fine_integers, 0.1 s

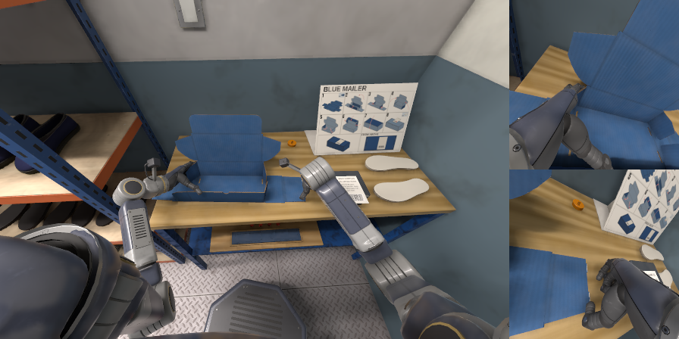R 500 -120 21, -9 4 -99, 91 -40 -10, 29, tips 16 17 107, 16 77 108, 6 43 74, -10 40 66, -21 39 60. L 466 280 55, 26 -81 -52, -89 -41 19, 96, tips 20 37 106, 21 -129 107, 4 -131 108, -13 -131 104, -31 -124 84. Base. Camera 106 13 589, 63 11 -77, 17 -99 0
50026,-11961,2062,-25522,-16758,793,2878,1616,1667,10665,1622,7742,10769,598,4347,7440,-993,4000,6606,-2132,3884,5985,46618,27981,5529,19783,-11255,9426,9600,2029,3718,10575,2090,-12941,10658,391,-13064,10798,-1265,-13051,10448,-3053,-12425,8439,0,0,0

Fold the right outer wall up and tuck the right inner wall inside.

50085,-11902,2018,-25493,-16788,807,2889,1661,1637,10627,1623,7750,10740,599,4348,7489,-978,4011,6620,-2060,3886,5989,46817,27758,4822,19886,-11601,9786,9600,125,2742,11135,2190,-12941,10758,390,-12999,10811,-1258,-13058,10441,-3082,-12559,8246,-7,-1,0
